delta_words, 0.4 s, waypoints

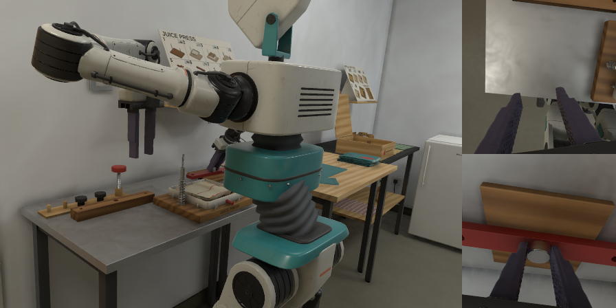R -52 407 1570, -39 85 36, -68 0 -73, 33. L -226 213 939, 0 100 0, 43 0 90, 50. Base. Camera 450, 2 21 98, 100 -7 0

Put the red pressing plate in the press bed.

R up 21 tipaway 0 close 33 L right 0
